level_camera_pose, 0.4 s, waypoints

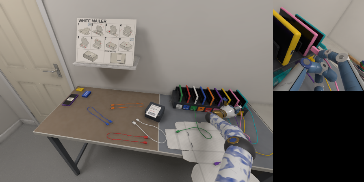R 717 611 629, 92 0 38, 38 -1 -92, 14, tips 0 27 101, 5 5 144, -8 6 144. Base. Camera 721, 0 60 80, 100 0 0
R679653407592500538538499408014t500500500i500500500m500500500 B500500500

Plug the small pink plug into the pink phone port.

R679652408581500559559499419000i491495494m507496496
